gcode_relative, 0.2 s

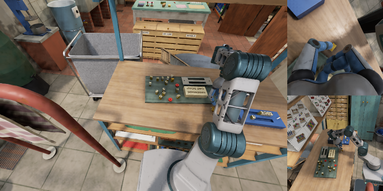R 472 -208 69, -47 -8 -88, -18 98 1, 26, tips 0 -22 157, -18 0 123, 0 22 157, 22 0 94. Base. Camera 13 174 651, 60 9 -79, 15 -99 0

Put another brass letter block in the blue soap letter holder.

G91 G1 X-0.5 Y2.0 Z-0.3 A-0.2 B0.9 C0.0 S25.4
